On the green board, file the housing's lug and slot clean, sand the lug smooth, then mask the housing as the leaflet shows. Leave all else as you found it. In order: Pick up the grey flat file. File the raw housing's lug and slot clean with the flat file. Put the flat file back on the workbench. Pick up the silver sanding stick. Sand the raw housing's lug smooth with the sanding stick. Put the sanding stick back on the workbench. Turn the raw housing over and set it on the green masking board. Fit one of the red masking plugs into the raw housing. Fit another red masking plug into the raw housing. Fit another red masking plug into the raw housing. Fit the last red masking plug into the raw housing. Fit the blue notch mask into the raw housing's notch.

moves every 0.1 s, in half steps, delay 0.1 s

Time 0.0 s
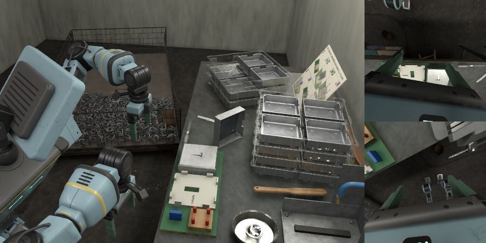C533 R457708437500600501465501406110e421664369 L462696532499600500534500594110e403642582

hold
B500501500
B501504501
B502508503
B504513504
B505517505
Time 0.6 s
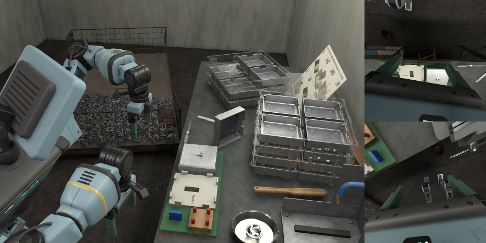C533 R458708438500600501465501406110e423664371 L463695534499600500534500594110e404642584

B506521506
B507524507
B508527508
B508530509
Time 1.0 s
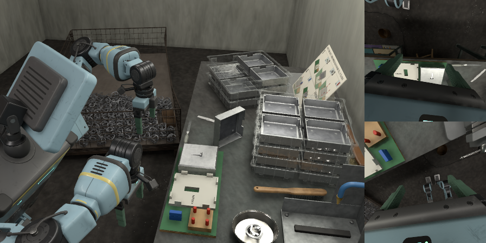C533 R465708449500600501467501405110e432664382 L467695545499600500532500595110e408642595

B509533510
B509535510
B510537511
B510538511
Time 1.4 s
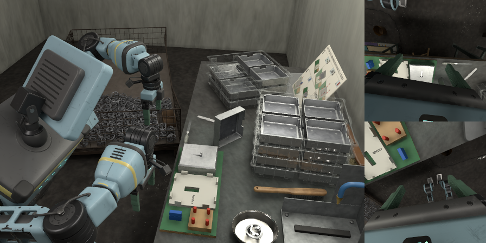C533 R473708465500600501470501405110e443664397 L473696561499600500529500596110e412642609

B511538511
B511538511
B511539512
B510539512
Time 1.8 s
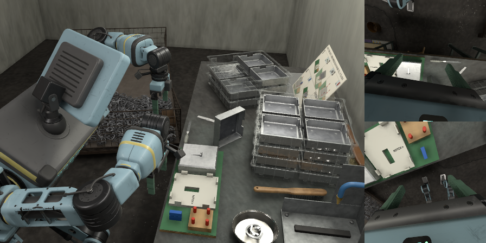C533 R482708481500600501473501404110e452664410 L479696577499600500526500597110e416642621

B510538511
B510536510
B509533510
B508531510
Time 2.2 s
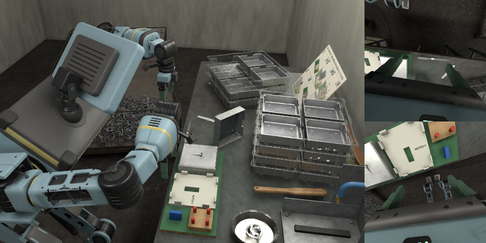C533 R491708499500600501476501403110e463664428 L485696595499600500523500597110e420642637

B508529509
B507526508
B506522506
B505518505
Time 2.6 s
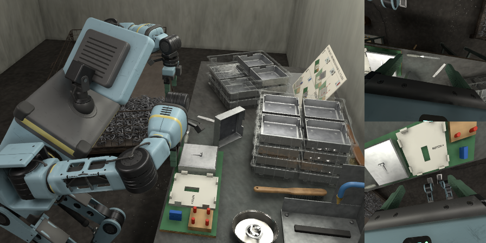C533 R497708514500600501479501402110e471664442 L489696610499600500520501598110e423642650

B504514504
B503511503
B502507502
hold
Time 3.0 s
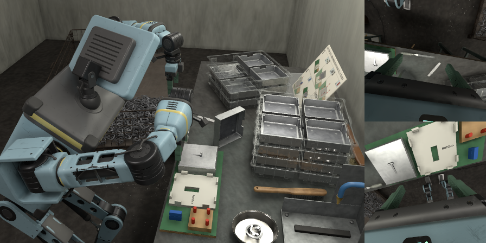C533 R500708521500600501480501402110e475664449 L490696617499600500519500598110e424642656

hold
hold
E490501
E465505
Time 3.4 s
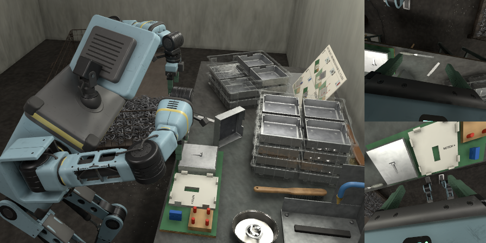C533 R500708522500600501480501402110e476664449 L490695617499600500519500598110e425642657

E433509
E407513
E399514
E412512
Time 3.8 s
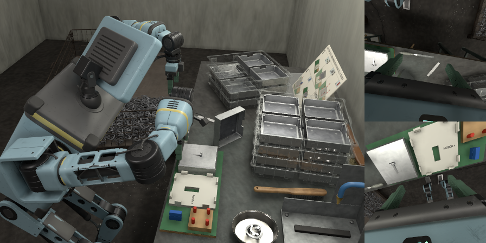C533 R501708522500600501480501402110e476664449 L491696617499600500519500598110e425642657

E443508
hold
hold
hold
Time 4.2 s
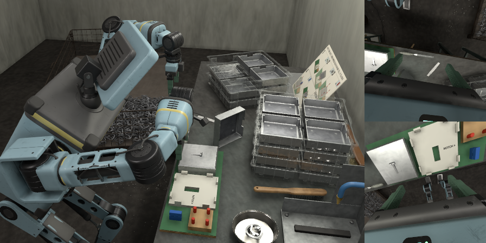C533 R501708522500600501480501402110e476664449 L491696617499600500519500598110e425642657

hold
hold
hold
R519514506513500498460 L510526482503476499460
R538526513527498496460 L521554463507450498460
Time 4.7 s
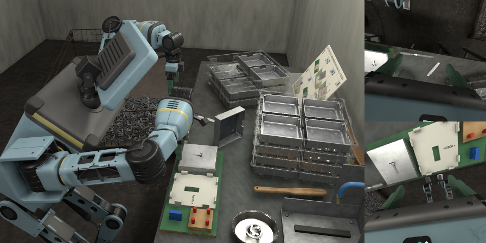C533 R501708522500600502480502402110e476664449 L491696617500600500517500599110e425642657

R550536515538498494460 L529572453510430495460
R552536520543498491460 L531572452511418493460
R554536523549498491460 L529570453511412491460
R555536523554496491460 L526568454511410487500e578438415
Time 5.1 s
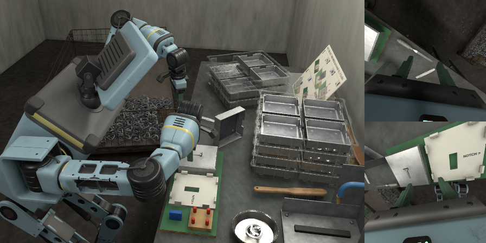C533 R511715526505595530483530406057e476675442 L496711608500600508464492593053e436633649

R557536524556496490460 L528568455511410485500e582444403
R555534523554498491465 L528566455510412482500e587458394
R547532518545498492500 L525568458508418482500e587482407
R538526513534498493500 L522570461506426481500e584516440
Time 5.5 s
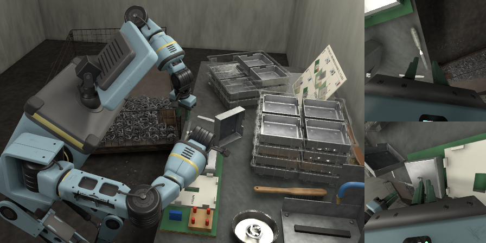C533 R523722531509576564487565425000e474693435 L502725598502598519414492551034e454621629

R530524512527500495500 L518568472505442485500e574536470
R524526510521500494500 L511562485503462491500e560540487
R515520505514500496500 L504542493500478494500e536528493
R506508502 L501518496e513512498
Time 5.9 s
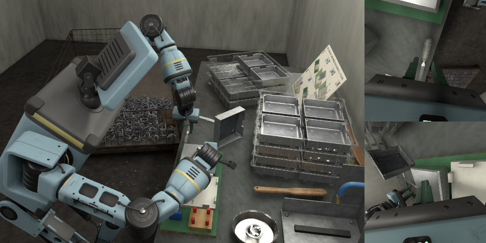C533 R530728533511562578491578439000e471706435 L505740593503597524401499515034e472628619

Le502502501
hold
hold
hold
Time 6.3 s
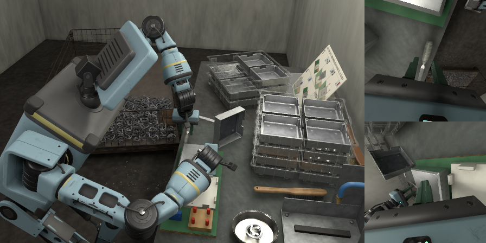C533 R530728533512562578491579439000e471706435 L505740593503597523401500514034e472628619

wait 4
R501500503 L501500503
hold
hold
hold
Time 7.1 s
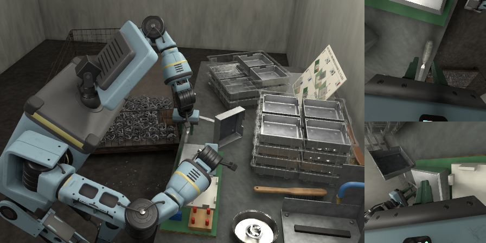C533 R530728533511562578491579439000e471706435 L505740593503597523401500514034e472628620

R500512500 L501520504500498500500e511520510
R502524501 L501538509e520536522
R501528503 L504544508500498500500e524546527
R499522502 L503534503e519542524
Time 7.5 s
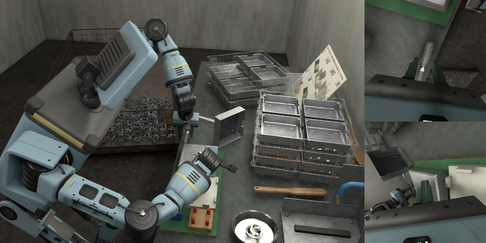C533 R530731534512562578491579439000e471708436 L506746594503597524401500513034e475635623

R498514499 L500520500e512526515
Le504512506
hold
hold
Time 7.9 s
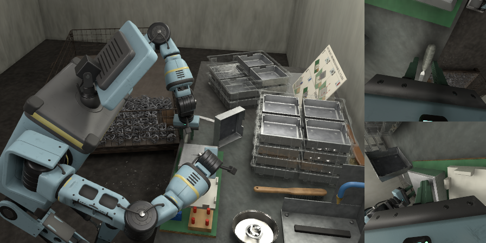C533 R530732534512561578491579440000e471709436 L506748595503597524401500513034e476638625

L498504499
L498500499500500500466e498510512
hold
hold
R499506497 L502498501
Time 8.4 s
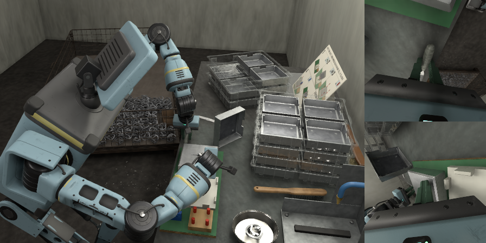C533 R530732534512561578491579440000e471709435 L505748594503597524401500513018e476639627

hold
hold
hold
L504464495e482506528
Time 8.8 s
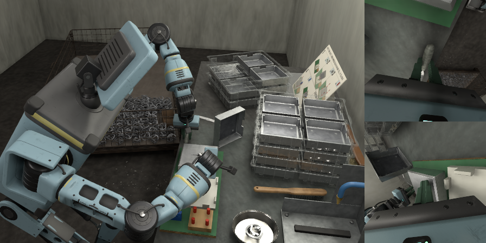C533 R530732534512561578491579440000e471709435 L506748595503597524401500513017e476639627

L508426488e468512550
L511402485e462492538
L511394485500502500500e463472515
L512392483499520504500
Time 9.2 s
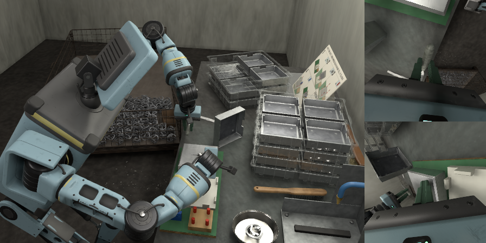C533 R530732534512561578491579440000e471709436 L508729592504597524401500514017e468637634

L512398483494542511500
L511410485491566514500
L511420485489584515500
L510428484489592513500
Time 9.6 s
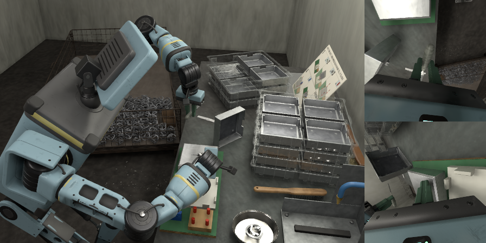C533 R530732534512561578491579440000e471709436 L510711589504598517413495548017e463635637

L508436484488594511500
L508440477489596509500
L510448472489594507500
L512468458489594502500
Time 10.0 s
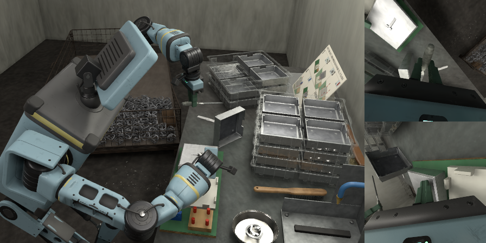C533 R530732534512561578491579439000e471709435 L512697585504600505464497593017e460638641

L514490448488596498500
L515516456489596496500
L514540471487596494500
L510556484487594489500
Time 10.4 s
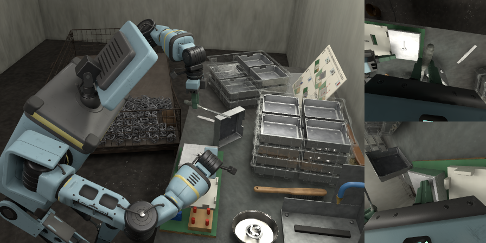C533 R530732534512561578491579440000e471709436 L515698575504599491542507591017e466642641

L505564491488594485500
L502570494489594483500
L499576496489590483500
L501586496491576484500
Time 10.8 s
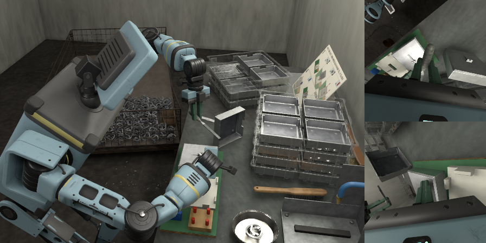C533 R530732534512561578491579440000e471709436 L516711573505598480586506550017e467651645

L501594498493558485500
L501586498495534490500e507542511
L500566500e507528504
L500536500e507514498
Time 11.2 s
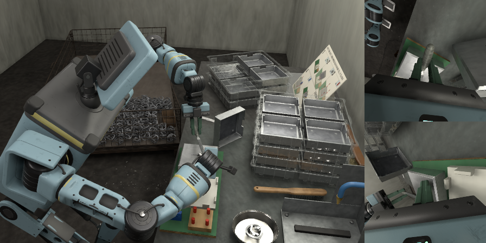C533 R530732534512561578491579440000e471709435 L516731573505596473599500516017e469662649

hold
hold
hold
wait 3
L503506491500502500500
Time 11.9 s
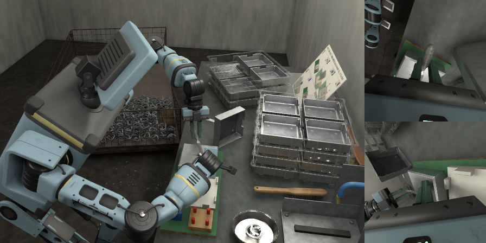C533 R530732534512561578491579440000e471709435 L515732573505596473599500517017e469663649

L505512479
L505512472502502501500
L505510472
L507506467504500501500
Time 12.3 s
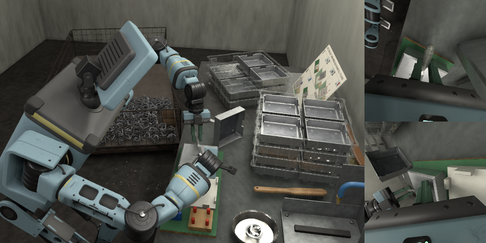C533 R530732534512561578491579440000e471709435 L516734569504596474599500515017e472661645

L508506458
L507506454
L505506461
L500504494
